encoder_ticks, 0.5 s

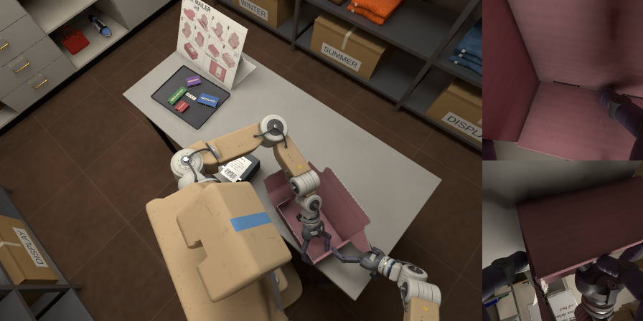R joints 88 33 -116 77 -29 55 -25, 379 -106 68, -35 78 -51, -91 -17 37, 67, tips 0 -42 140, 0 42 140. L joints 84 7 -108 97 -31 1 4, 289 -100 29, -15 -66 -74, 97 4 -24, 75, tips 0 46 146, 0 -46 147. Torso joints 456. Base. Camera 85 -104 1125, 11 40 -91, 88 -46 -9
3049,2424,731,2924,1721,2679,1767,67,0,-42,140,0,42,140,3003,2127,822,3155,1690,2061,2096,75,0,46,146,0,-46,147,456,0,0,2048

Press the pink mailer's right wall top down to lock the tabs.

3037,2420,725,2917,1725,2671,1758,52,0,-38,140,0,39,142,2995,2120,817,3130,1689,2084,2089,83,0,55,146,0,-44,147,456,0,0,2048
